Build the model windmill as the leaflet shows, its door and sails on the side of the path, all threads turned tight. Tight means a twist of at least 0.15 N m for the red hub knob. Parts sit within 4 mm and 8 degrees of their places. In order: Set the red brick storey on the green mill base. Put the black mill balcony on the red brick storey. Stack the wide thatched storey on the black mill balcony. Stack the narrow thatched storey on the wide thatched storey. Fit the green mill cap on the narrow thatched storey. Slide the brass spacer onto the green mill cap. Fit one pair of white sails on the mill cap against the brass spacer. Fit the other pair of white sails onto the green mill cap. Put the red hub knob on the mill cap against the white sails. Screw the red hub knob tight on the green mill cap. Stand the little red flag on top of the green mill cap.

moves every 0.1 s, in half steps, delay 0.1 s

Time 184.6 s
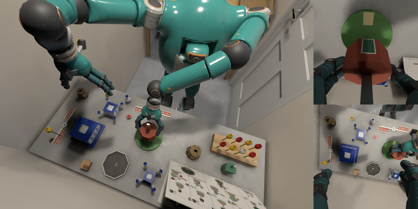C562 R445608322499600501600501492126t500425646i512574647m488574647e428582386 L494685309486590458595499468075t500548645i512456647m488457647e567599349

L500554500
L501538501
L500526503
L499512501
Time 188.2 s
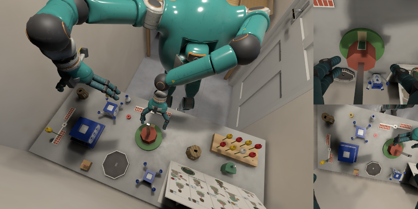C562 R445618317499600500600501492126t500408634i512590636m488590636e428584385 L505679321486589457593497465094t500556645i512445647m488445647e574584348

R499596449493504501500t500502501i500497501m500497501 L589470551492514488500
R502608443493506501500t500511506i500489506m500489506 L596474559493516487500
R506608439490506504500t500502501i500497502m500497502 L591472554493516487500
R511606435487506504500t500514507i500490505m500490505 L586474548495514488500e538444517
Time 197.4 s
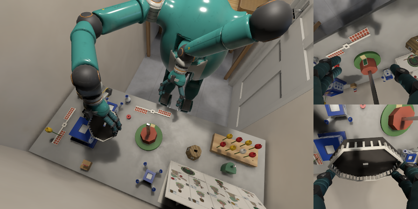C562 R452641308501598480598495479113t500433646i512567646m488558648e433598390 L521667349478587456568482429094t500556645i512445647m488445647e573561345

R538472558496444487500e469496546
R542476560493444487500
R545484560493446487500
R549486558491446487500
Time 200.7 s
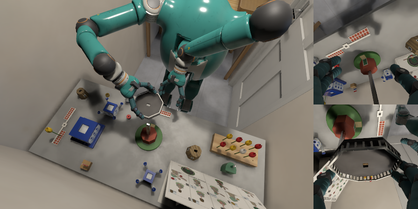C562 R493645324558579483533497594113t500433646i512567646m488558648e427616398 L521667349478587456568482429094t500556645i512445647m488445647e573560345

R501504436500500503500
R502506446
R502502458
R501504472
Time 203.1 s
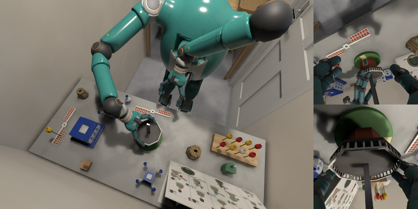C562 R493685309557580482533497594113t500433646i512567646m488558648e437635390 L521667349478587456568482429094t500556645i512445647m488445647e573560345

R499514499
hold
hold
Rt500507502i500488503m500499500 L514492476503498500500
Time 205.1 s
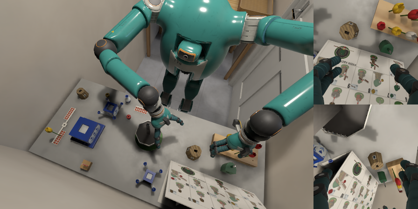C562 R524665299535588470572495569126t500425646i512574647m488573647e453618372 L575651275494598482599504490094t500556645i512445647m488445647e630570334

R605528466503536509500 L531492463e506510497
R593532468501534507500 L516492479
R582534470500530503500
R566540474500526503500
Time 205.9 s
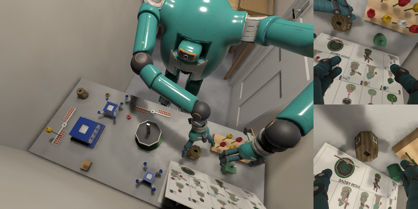C562 R553680288516591461593500537126t500425646i512574647m488573647e488622361 L579650270494598482599504490094t500556645i512445647m488445647e631571333

R501508499500502500500
hold
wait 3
L500502500
L501502501
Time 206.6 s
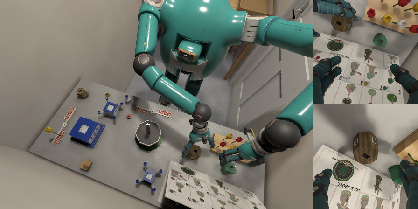C562 R553681287515591461593500536126t500425646i512574647m488573647e489622361 L579650270494598481599504490094t500556645i512445647m488445647e631571333

hold
hold
hold
R500512503t500508500i500492500m500492500
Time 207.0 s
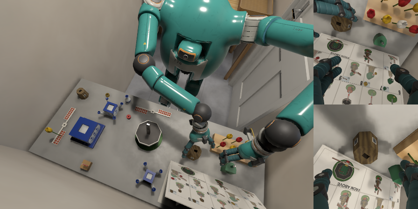C562 R553681287515591461593500536126t500425646i512574647m488573647e489622361 L579650271494598482599504490094t500556645i512445647m488445647e631571333

R500524503t500511500i500488500m500489500
R498528504t500510499i500489499m500489499
R498528504t500508499i500490499m500490499
R500528503t500507499i500489499m500489499
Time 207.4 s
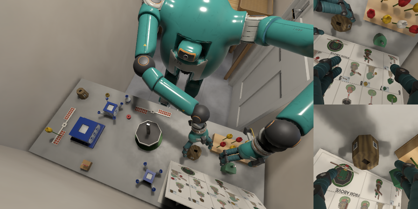C562 R553688288515591461593500536103t500439646i512559646m488558647e489625361 L579650271494598482599504490094t500556645i512445647m488445647e631571333

R501528501t500506500i500495500m500495500
R500528500t500506500i500494500m500494500
R500528500t500507500i500496500
R500528500t500504501i500491501m500492501
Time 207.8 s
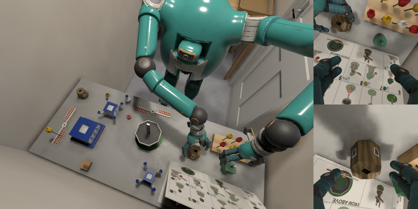C562 R553694289515591461593500536088t500446646i512551646m488551646e490629362 L579650271494598482599504490094t500556645i512445647m488445647e631571333

R500526500t500499500i500498500m500498500
R499516499t500502500
Rt500509500i500493500m500493500
Rt500503499i500501500m500501500
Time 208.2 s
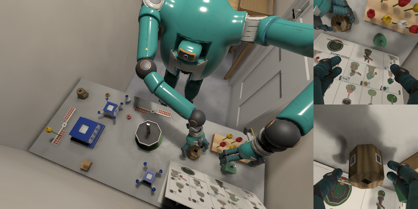C562 R553697288515591461593500536083t500449646i512548647m488548647e491631362 L579650271494598482599504490094t500556645i512445647m488445647e631571333

Rm500502500
Rt500501500i500496500m500496500
Rt500504500i500495500m500495500
Rt500505500m500495500
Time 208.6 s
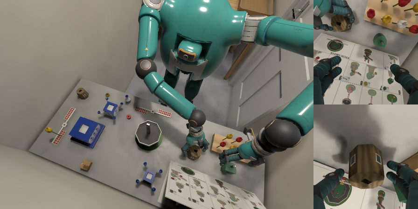C562 R553697288515591461593500536074t500453646i512544647m488544647e491631362 L579650271494598482599504490094t500556645i512445647m488445647e631571333

Rt500504500i500495500m500495500
Rt500503500i500495500m500495500
Ri500495500m500495500
Rt500504500i500495500m500495500
Rt500505500i500495500m500495500
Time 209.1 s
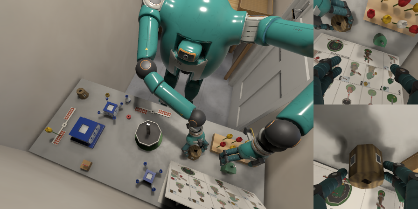C562 R553697288515591461593500536065t500457646i512539647m488538647e491631362 L579650271494598482599504490094t500556645i512445647m488445647e631571333

Rt500505500i500501500m500495500
Rt500505500i500502500m500495500
Rt500501500i500499500m500499500
Rt500506499i500493499m500495499
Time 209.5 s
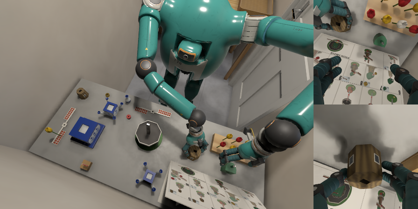C562 R553697288515591461593500536059t500460646i512537647m488536647e491631362 L579650271494598482599504490094t500556645i512445647m488445647e631571333

Rt500512498i500489498m500490498
Rt500516497i500487498m500487497
R500498500
R501484501t500517497i500487498m500487498e495484494
R499464501
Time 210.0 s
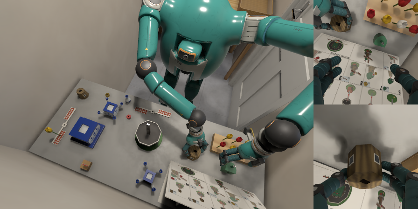C562 R553694289515591461593500536057t500461645i512535646m488534646e490630362 L579650271494598482599504490094t500556645i512445647m488445647e631571333

R490446504500498500500
R481432512m500487498
R460426524500498500500
R438426536500498500500
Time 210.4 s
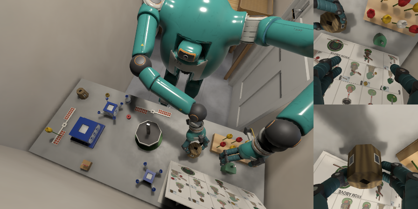C562 R548682291516591461593500537056t500461645i512535646m488534646e481622361 L579650271494598481599504490094t500556645i512445647m488445647e631571333

R423426544500498500500
R420428549501496501500
R419428554
R419428554501496499500e411456542 L500500500
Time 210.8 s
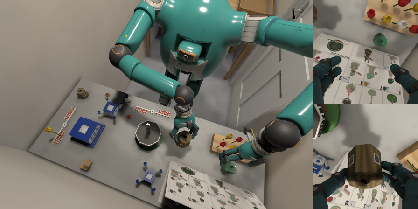C562 R529664303516591461592501540056t500461645i512535646m488534646e460614367 L579650271494598482599504490094t500556645i512445647m488445647e631571333

R422430557501496499500
R426432558501496501500
R434438558501496501500
R444446555
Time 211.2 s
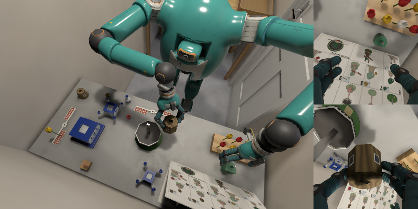C562 R515651314517591461591501542056t500461645i512535646m488534646e443606378 L579650271494598482599504490094t500556645i512445647m488445647e631571333

R453454549
R460462545501498501500
R467468538
R475474529
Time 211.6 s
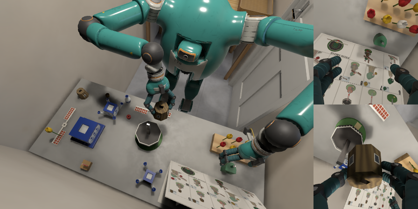C562 R505642325517591462590501543056t500461645i512535646m488534646e435601388 L579650271494598482599504490094t500556645i512445647m488445647e631571333

R485486514
R496496504
hold
hold
R489500483
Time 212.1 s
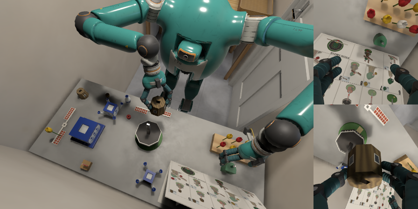C562 R504641326517591462590501543056t500461645i512535646m488534646e433600390 L579650270494598482599504490094t500556645i512445647m488445647e631571333

R481500465
R473504454500500497500
R471504448
R472502452e506500492
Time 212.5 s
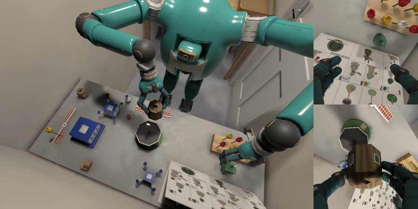C562 R499641317518591462590500543056t500461645i512535646m488534646e434602388 L579650271494598482599504490094t500556645i512445647m488445647e631571333

R477502458
R481500465
R485502475
R492508488
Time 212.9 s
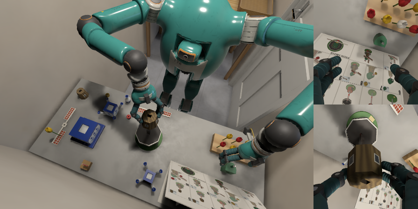C562 R495642310518591462590500543056t500461645i512535646m488534646e435602386 L579650271494598481599504490094t500556645i512445647m488445647e631571333

R497514497
R500516500
R500518500
R501518501
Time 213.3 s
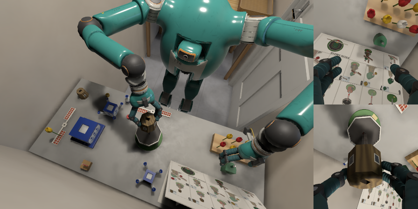C562 R494645309518591462590500543056t500461645i512535646m488534646e435604386 L579650271494598481599504490094t500556645i512445647m488445647e631571333

R501514501
R500508500
hold
hold
